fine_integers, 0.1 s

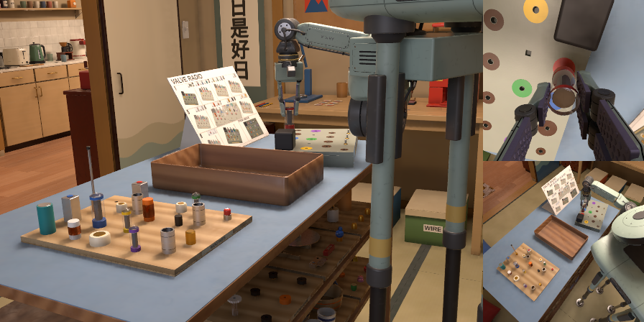R 695 -164 156, 0 0 -100, 60 80 0, 27. Base. Camera -557 1004 439, 77 -59 -25, -62 -78 -4
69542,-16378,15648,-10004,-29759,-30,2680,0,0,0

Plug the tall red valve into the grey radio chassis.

69527,-16456,14860,-10009,-29796,36,0,-1,-18,0
